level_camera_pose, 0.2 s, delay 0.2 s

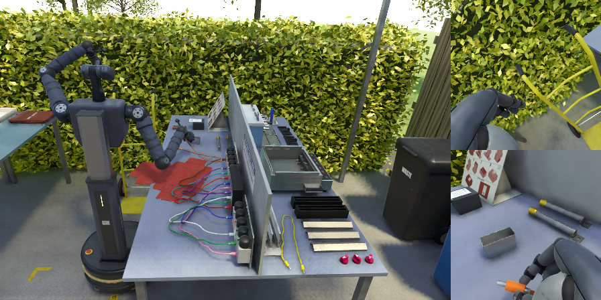R -267 962 2061, -35 79 50, 82 1 57, 1, tips 16 36 124, 16 59 125, 7 45 62, -10 43 56, -22 42 51. L -899 492 2163, 0 100 0, 6 0 -100, 96, tips 15 12 123, 21 -106 124, 4 -106 125, -13 -107 122, -28 -104 102. Base. Camera 1081, 2 45 89, 100 -4 0
R433741765465579550582501557001t500500500i500500500m500500500r500500500l500500500 L275623791500600500506500400096t500500500i500500500m500500500r500500500l500500500 B500500500

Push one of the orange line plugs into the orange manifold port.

R446735760481579559596501530000t502515495i503485494
